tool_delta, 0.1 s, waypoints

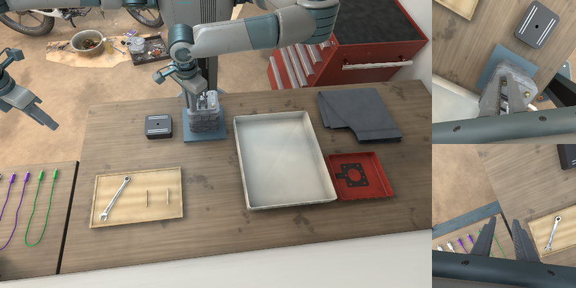R -514 587 355, 0 100 0, 91 0 -41, 33. L -75 630 455, 0 100 0, -70 0 72, 12. Base. Camera 813, 2 90 44, 100 -2 0

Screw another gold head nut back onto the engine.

R501500499500500499500 L499503500500500550488 B500500500
